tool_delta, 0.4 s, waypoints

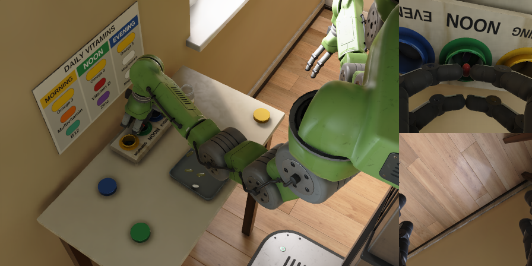R 450 1152 1158, 0 100 0, -93 0 -38, 126, tips 18 -74 147, 18 74 147, -18 74 147, -18 -74 147. L -189 1105 869, -22 97 10, -43 0 -90, 6, tips 18 11 130, 18 -11 130, -18 -7 130, -18 8 130. Base. Camera 1144, 0 80 60, 100 0 0

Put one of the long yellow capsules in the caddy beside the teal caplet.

Rr500500500 L518509483498500495509t500504500i500495500m500493500r500508501 B500500500
